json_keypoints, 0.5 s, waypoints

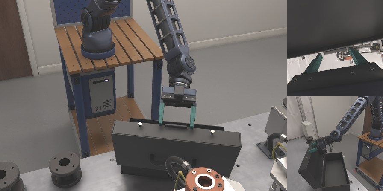R 1111 -50 342, 82 -44 -37, 47 88 0, 86. Camera 1778 -413 982, -76 29 -58, 35 94 1
{"arm": {"points": [1012.9, 2.9, 387.0, 1085.9, -96.6, 342.5, 1136.1, -3.4, 342.3]}}

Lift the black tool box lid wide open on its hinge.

{"arm": {"points": [956.8, 33.6, 411.9, 1029.8, -65.9, 367.5, 1079.9, 27.3, 367.2]}}
